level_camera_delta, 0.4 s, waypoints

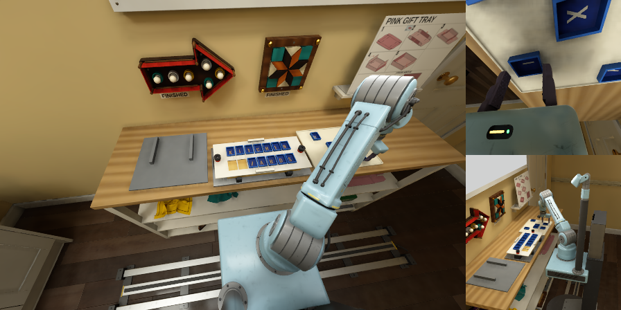R 606 576 468, 1 100 0, -13 0 99, 57. Base. Camera 614, 0 80 60, 100 0 0

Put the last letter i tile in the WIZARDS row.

R500513500501499500489 B500500500
